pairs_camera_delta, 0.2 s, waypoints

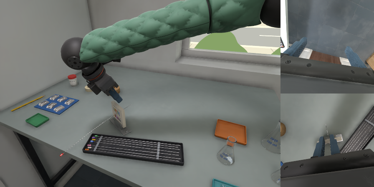R -85 16 584, 41 60 68, 60 39 -70, 16. L -67 139 35, 3 87 50, -34 48 -81, 110. Camera 435, -3 -87 -50

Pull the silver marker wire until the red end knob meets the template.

R: position x=+27 y=+0 z=+23 rotation rx=-5.2 ry=-3.2 rz=+5.6 | L: position x=+0 y=+0 z=+0
